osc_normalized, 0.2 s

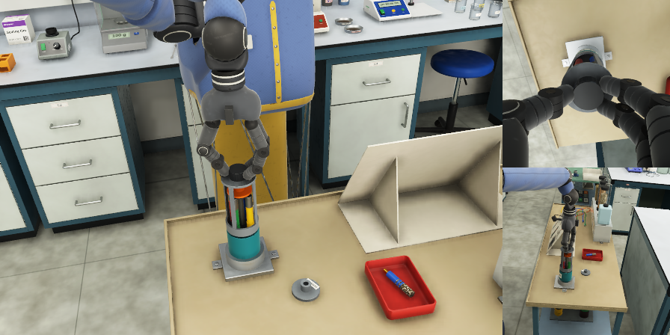R 733 -190 1059, 1 0 -100, 25 97 0, 26, tips 0 -25 176, 15 24 177, -15 24 177. Camera 1528 -311 1584, -82 16 -55, 22 97 -6

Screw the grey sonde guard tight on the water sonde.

[-0.003, 0.003, -0.001, 0.001, -0.001, -0.586, 0.85, 0.000, 0.000, 0.000, 0.000, 0.000, 0.000, 0.000, 0.000, 0.000]
